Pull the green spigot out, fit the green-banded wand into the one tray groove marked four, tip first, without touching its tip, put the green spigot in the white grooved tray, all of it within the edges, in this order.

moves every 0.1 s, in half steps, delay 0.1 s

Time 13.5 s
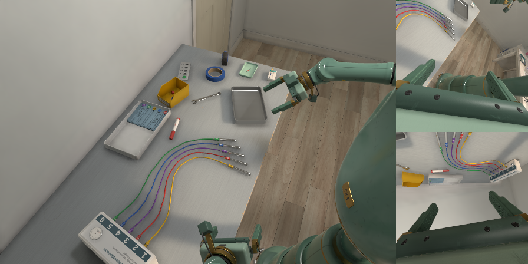C550 R566684444417555492510501401110e670629414 L525684324537557574590459486110e559634239

hold
B501500495
B504499483
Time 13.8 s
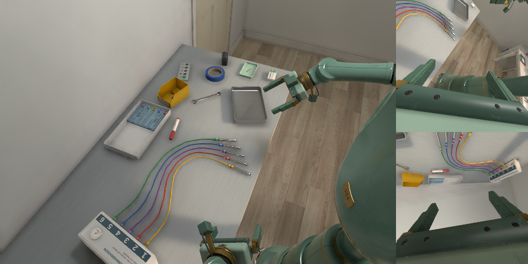C550 R566684445417555493510501400110e671629413 L525683325537557573590459485110e558634239

B507497467
B510496452
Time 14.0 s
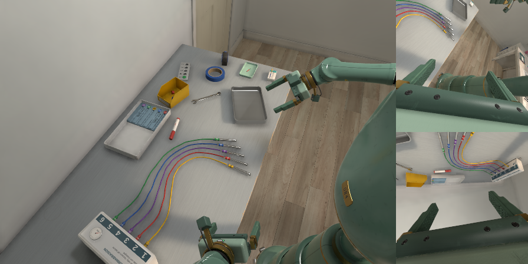C550 R571684448417555497505501400110e674629412 L524683330541557572589459481110e553634243

B512496441
B514495436
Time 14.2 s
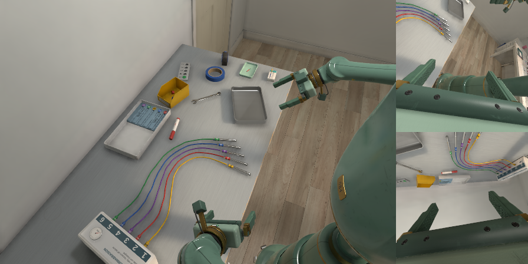C550 R580684453417555504496501400110e679629407 L522684340547557567587459473110e543634250

B514495435
B513495437
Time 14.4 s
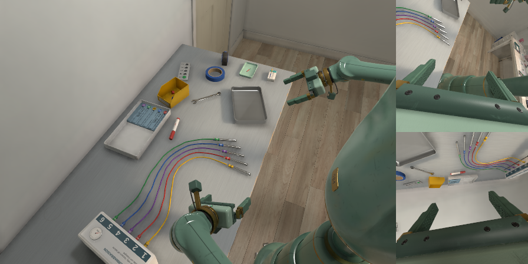C550 R590684458418555512486501401110e684629402 L522684351554557562584459464110e534634260

B512496445
B509497458
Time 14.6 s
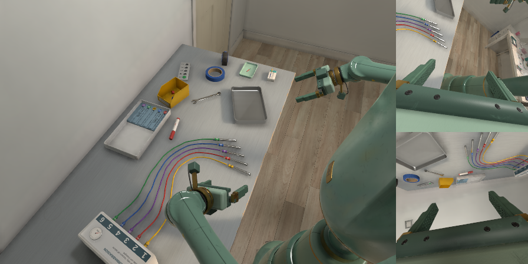C550 R600684461419555520477501403110e688629398 L522684361559557557581459457110e526634269

B506498474
B502499489
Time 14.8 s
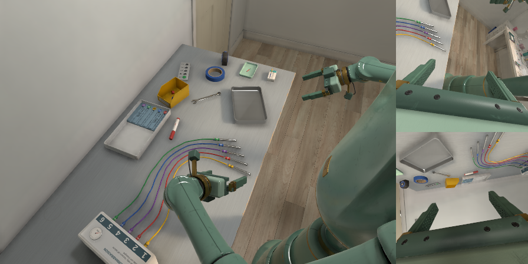C550 R605684463420555523473501404110e690629395 L522684366562557555579459454110e522634274

R500498497
hold
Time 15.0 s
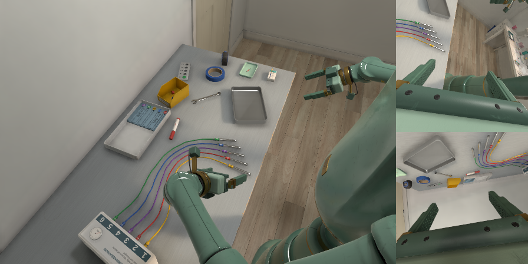C550 R606684462420555524472501404110e691629395 L523684366562557554578459453110e522634274

hold
hold
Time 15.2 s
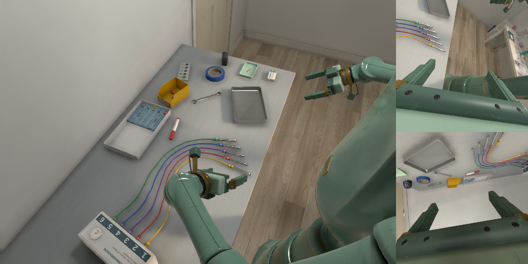C550 R606684462420555524472501404110e691629395 L523684366562557554579459453110e522634274

R490496502508494497460 L493498497503508508460
R480490502515486494460 L489498491506518515460
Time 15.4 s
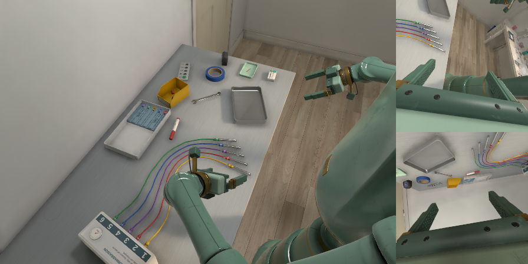C550 R605683463420555523474504403101e691629395 L522683366562558553578462451104e522634274

R470486502520478491460 L482496488508528521460
R462484505525472487469 L476496487511534526466
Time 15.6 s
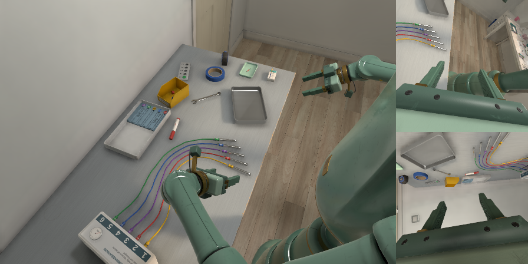C550 R601682463420556521482512402061e690629398 L520683364562561549576470442065e520633276

R456482507531470485500 L474496487512538531500
R453480506534468486500 L472496485513540532500
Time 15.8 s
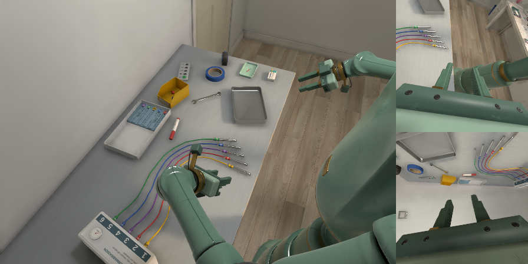C550 R596680464421558519495524403040e689628403 L517683363561566543569481430040e519631277

R453478506534468486500 L470494485514540534500
R455478505533468484500 L469492487514540534500
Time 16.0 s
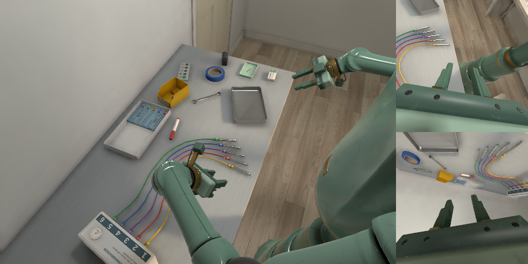C550 R591678464422560517508537408040e687628408 L514682361558572538559494419040e517629278

R456480504531466485500e479498544 L466492490513540532500
R456480504532466487500 L464492494511542534500
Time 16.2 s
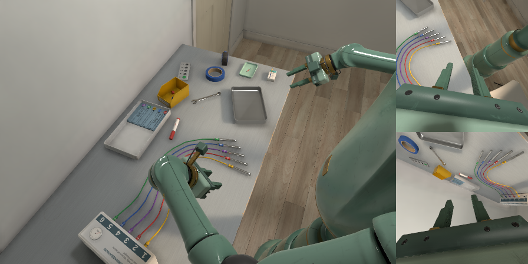C550 R586676465424563515523547415040e685628413 L510681360554577533546506411040e515628279

R457480505534468486500 L461490496511540534500
R459480504533468484500 L457488498514540534500
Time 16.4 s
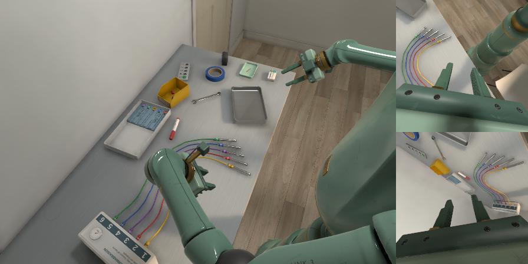C550 R581673465425565514536557426040e682628418 L506681360549583529530515406040e514626281

R460480501531468485500 L456486499514540534500
R458480500532466487500 L453486503513540532500
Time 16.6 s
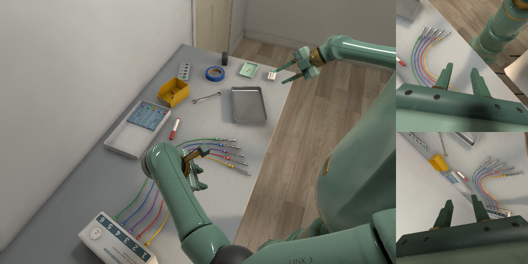C550 R576671466427568513548563438040e679626423 L501679360542587526512523404040e513624282

R460478499534466486500 L451484507513540532500
R461478500534466486500 L448482510511540534500
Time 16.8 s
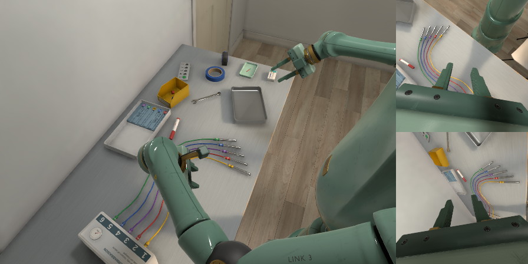C550 R572669466430570513558567454040e676625428 L495677361535590525494529404040e512623284

R462480498531466485500 L447480508511542534500
R461480496530466487500 L447478505510544532500
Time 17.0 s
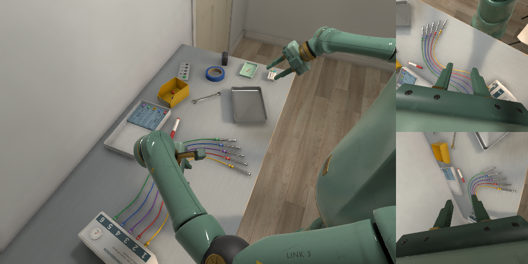C550 R568667466432572512567568471040e673623433 L489675362527593524474531408040e511621285

R461478493529464489500 L450478501506544530500
R461476493529462489500 L448476500503544529500
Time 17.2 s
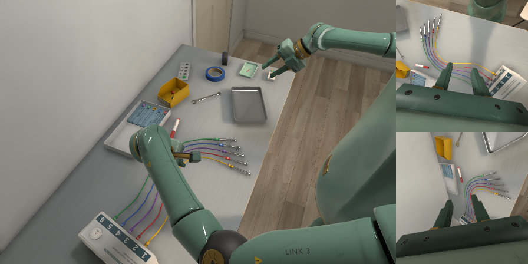C550 R563665465434574512573567489040e669621437 L483673362520595523456529415040e510619287

R461476490529462489500e463490531 L451474496501546526500
R462476488528460490500e462492526 L451472490496548525500
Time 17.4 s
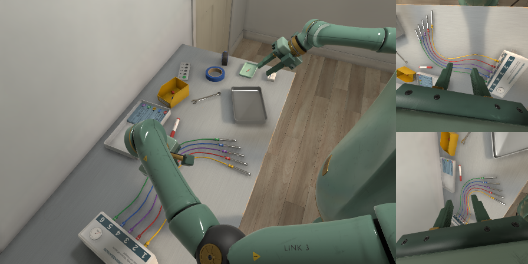C550 R559662464435575511576564508040e665620441 L478670361514597520438525425040e508617288

R461476486525460490500 L454470486492548523500
R461476486525460490500 L455468481488548521500
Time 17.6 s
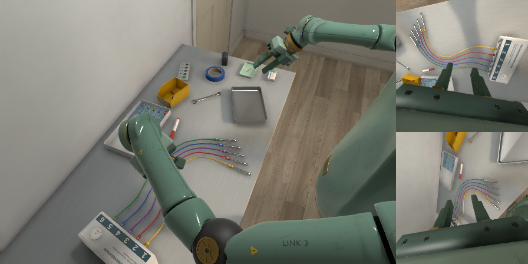C550 R554660463437577508576560526040e660619444 L472667360508598515424516438040e507614290

R464476486525458490500 L456468479484548519500
R464476486525458490500 L456466479482546520500
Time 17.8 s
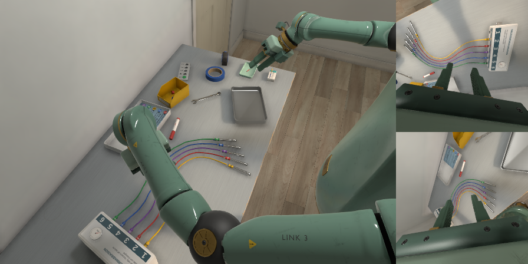C550 R550657461439579506573553543040e655618446 L467664358503600508412507453040e506610292

R465476488526458492500 L453464482481546521500
R465476488523460491500 L451462486481548518500
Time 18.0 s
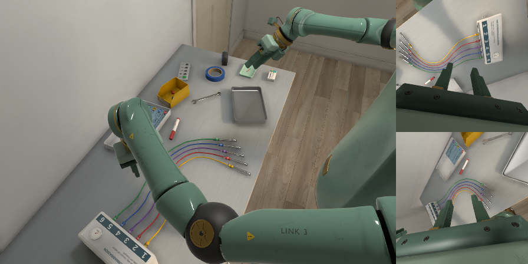C550 R546655460441580505566545560040e650617448 L462660356496600501405497469040e504607294

R466476490525460490500 L449458490481548518500
R467476491525460490500 L447458491482546520500
